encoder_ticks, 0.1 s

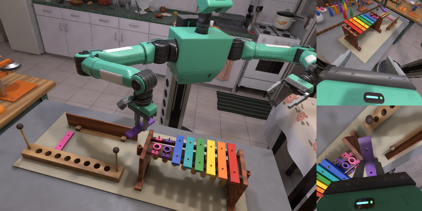R joints 86 76 -75 110 -87 102 91, 502 -446 260, 0 0 -100, -84 -55 1, 31. L joints 100 64 -89 109 135 -58 -49, 544 186 357, 6 -81 -59, -100 -7 0, 110. Torso joints 616. Base. Camera 1070 -603 811, -75 29 -60, 29 95 10
3032,2908,1200,3296,1060,3206,3085,31,3181,2781,1037,3293,3589,1390,1488,110,616,0,0,2048

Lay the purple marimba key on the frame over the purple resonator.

3036,2848,1186,3273,1050,3200,3023,25,3184,2781,1036,3293,3590,1390,1488,110,615,0,0,2048
